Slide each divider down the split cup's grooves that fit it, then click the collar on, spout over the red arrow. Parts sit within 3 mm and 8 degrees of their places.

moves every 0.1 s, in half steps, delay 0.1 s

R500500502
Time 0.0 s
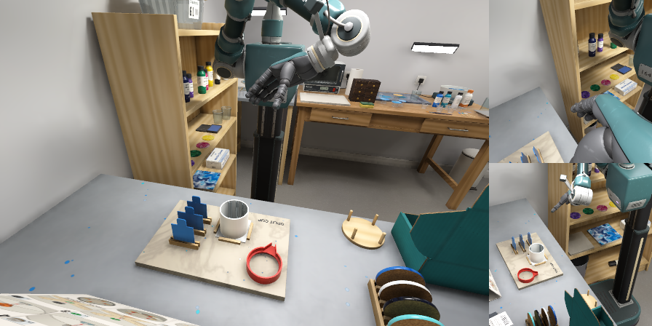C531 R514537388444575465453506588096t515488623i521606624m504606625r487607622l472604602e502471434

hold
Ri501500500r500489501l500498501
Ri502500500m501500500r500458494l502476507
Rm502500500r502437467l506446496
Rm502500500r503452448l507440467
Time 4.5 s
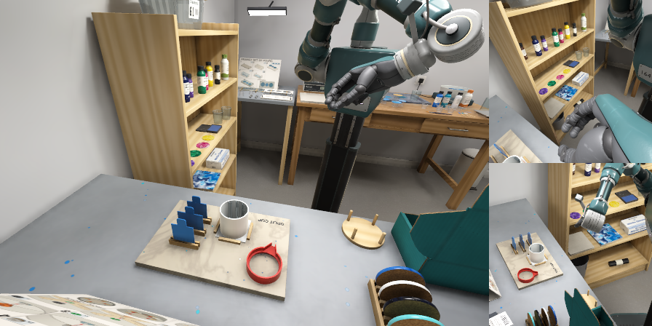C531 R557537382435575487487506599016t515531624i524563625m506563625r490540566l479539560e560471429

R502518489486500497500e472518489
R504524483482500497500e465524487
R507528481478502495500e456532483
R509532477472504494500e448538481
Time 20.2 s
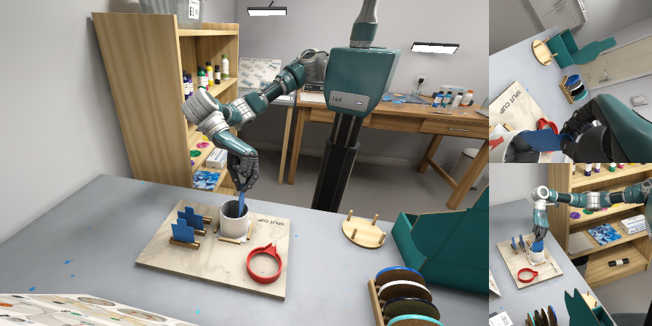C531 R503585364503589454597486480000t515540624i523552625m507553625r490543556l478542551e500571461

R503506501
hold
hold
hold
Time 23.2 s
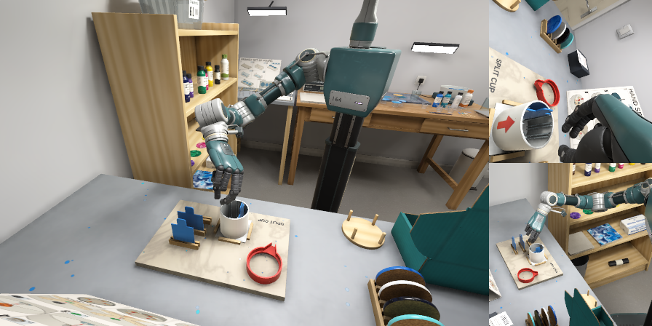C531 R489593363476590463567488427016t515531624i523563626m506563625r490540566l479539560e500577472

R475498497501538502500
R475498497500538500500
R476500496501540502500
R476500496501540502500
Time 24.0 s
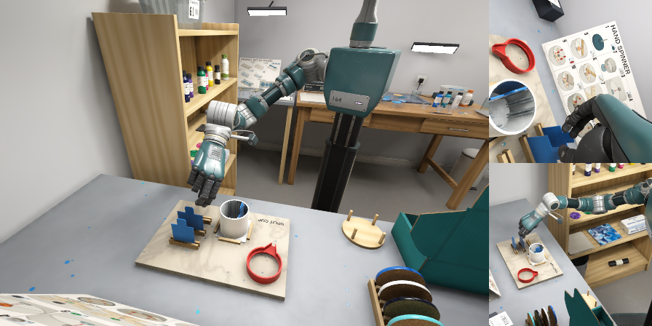C531 R477593362461591485517491402016t515531624i523563626m506563625r490540566l479539560e502579469

R473504496501538502500
R479516497501536502500
R482528497501530502500
R490536499501518502500
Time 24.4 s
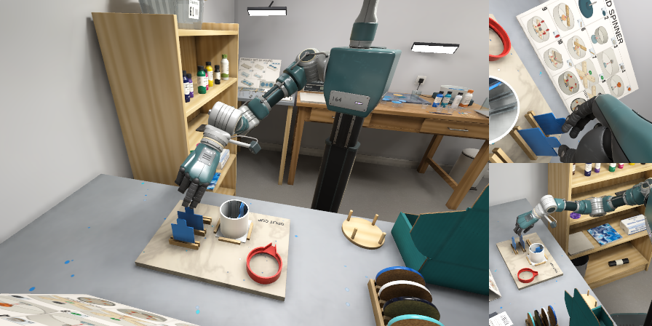C531 R471595361458591497490492401016t515531624i523563626m506563625r490540566l479539560e504579464

R497532499
R503520501
hold
hold
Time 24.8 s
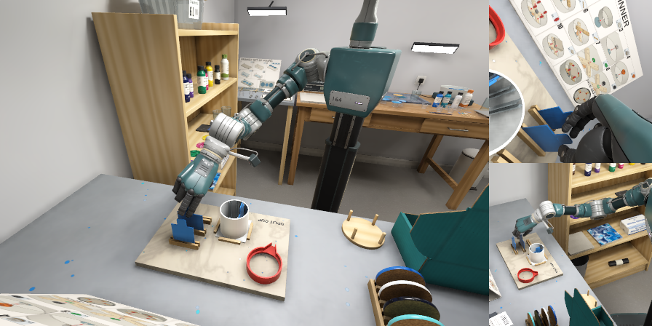C531 R469602361457590501482493402016t515531624i523563626m506563625r490540566l479539560e506582463

hold
Rt500503501i501494500m500495500
hold
Rt500504500i500494499m500494499
Rt500506500i500494500m500494500
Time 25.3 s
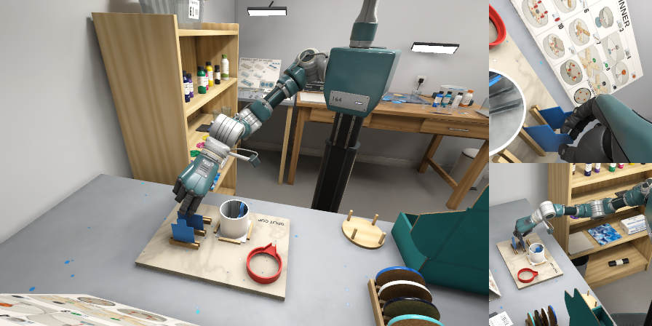C531 R469602361457590501482493402010t515533625i524558626m506559626r490540566l479539560e507582463

Ri500495500
Rt500505500i500495500m500495500
R503488501500498500500i499497499m500499499
R506468501500496500500t501508497i499496498m500497498l500500499
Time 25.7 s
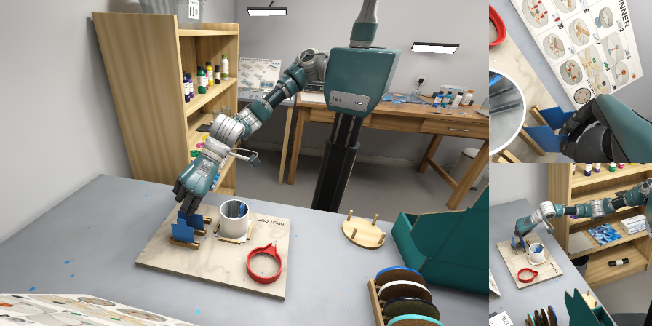C531 R469602361457590501482493402000t515538625i524553626m506553626r490540566l479539560e507582463

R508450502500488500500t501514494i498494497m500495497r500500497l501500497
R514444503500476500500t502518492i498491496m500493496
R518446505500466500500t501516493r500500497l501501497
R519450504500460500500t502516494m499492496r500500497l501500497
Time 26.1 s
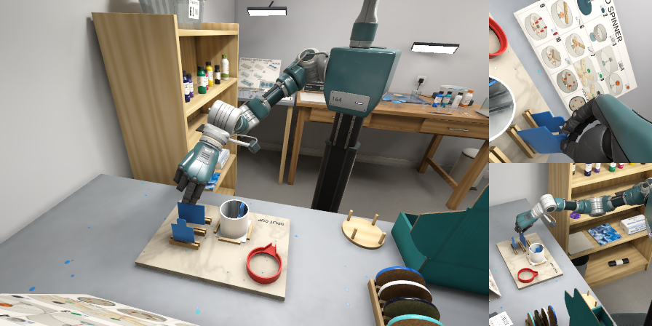C531 R471592361458590496495493400000t515540624i524552625m507553625r491540563l479539557e504579464

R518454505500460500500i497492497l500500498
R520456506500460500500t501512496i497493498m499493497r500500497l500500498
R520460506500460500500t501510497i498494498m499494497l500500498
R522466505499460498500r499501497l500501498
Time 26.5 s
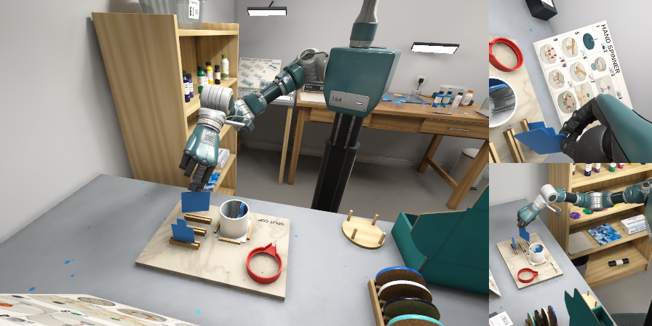C531 R474582362460590483524492403000t515540624i524552626m507553625r491540560l479539554e499574467

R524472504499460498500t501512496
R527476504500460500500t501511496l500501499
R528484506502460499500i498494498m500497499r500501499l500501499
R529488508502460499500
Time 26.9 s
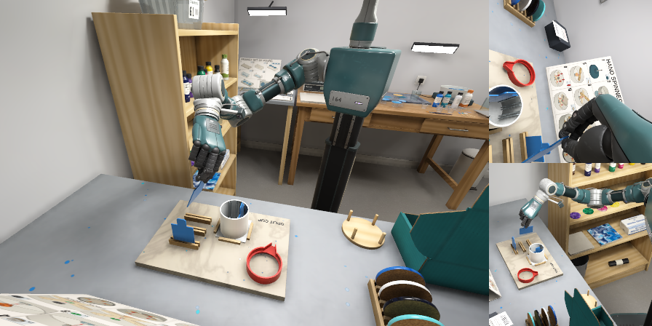C531 R479577363467590471551492415000t514542623i524551625m506550624r490541557l479540552e497570467

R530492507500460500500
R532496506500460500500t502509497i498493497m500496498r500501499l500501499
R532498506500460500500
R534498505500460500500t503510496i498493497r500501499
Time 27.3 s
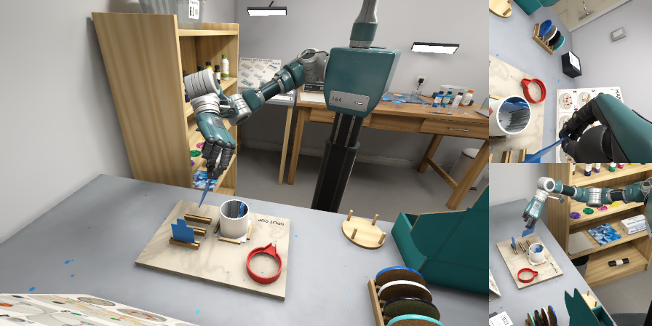C531 R486575364477590463574491433000t514542623i524551625m506550624r490542556l478542551e496569466

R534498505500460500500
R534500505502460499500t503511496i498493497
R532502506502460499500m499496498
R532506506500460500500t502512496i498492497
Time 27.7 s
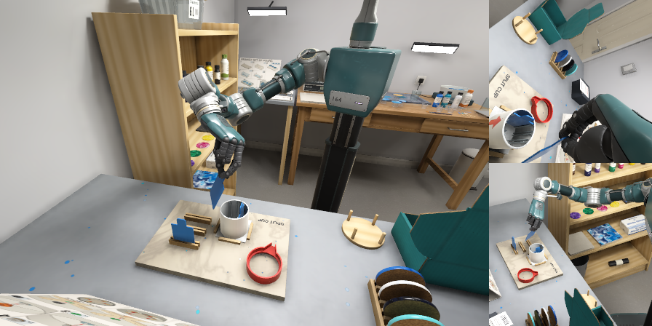C531 R493575364489590458590491458000t515542623i524551625m506550624r490543556l478542551e497567463

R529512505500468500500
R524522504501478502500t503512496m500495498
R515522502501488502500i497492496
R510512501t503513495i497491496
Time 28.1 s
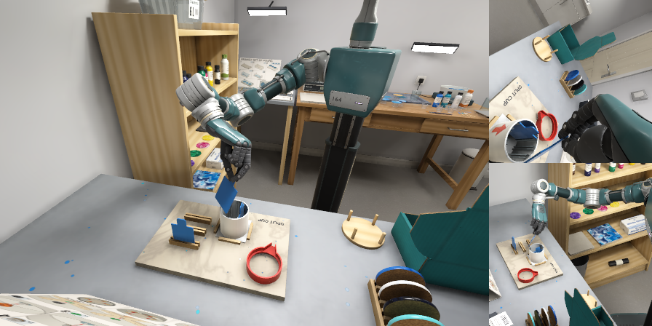C531 R498579365498590456597492478000t515543623i525551625m506550624r490543556l478542551e498567460

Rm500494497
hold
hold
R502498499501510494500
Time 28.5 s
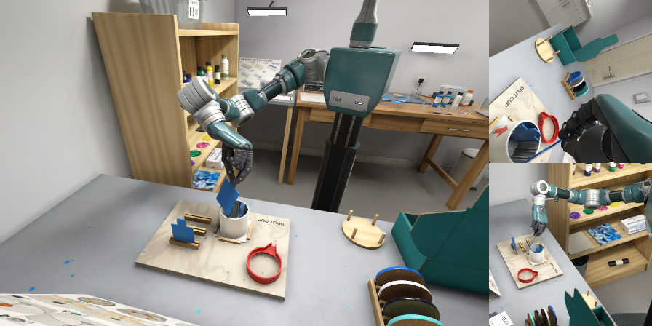C531 R498580365498590456597492479000t515543624i525550625m507549624r490543556l478542551e498567460

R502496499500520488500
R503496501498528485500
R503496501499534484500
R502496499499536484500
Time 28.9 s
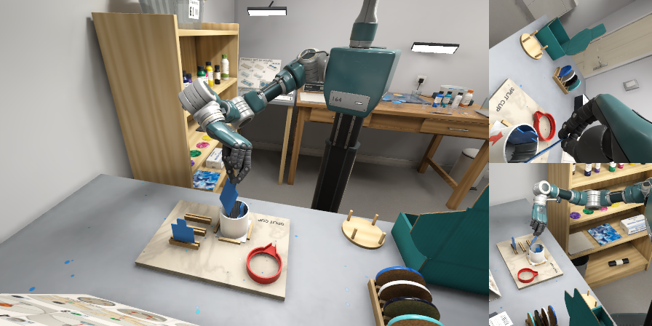C531 R498579365499590456592483464000t515543624i525550625m507549624r490543556l478542551e499570462

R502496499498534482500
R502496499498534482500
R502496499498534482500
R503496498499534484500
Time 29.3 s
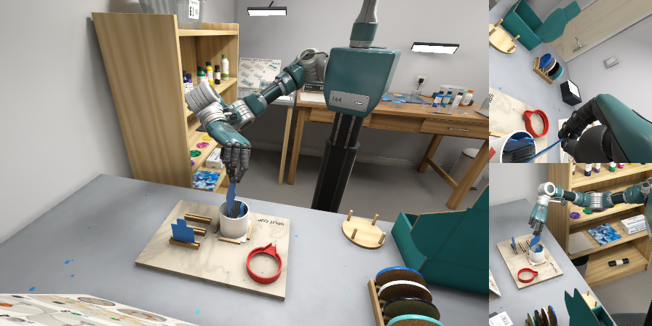C531 R498579364500590456577472442000t515543624i525550625m507549624r490543556l478542551e500575467

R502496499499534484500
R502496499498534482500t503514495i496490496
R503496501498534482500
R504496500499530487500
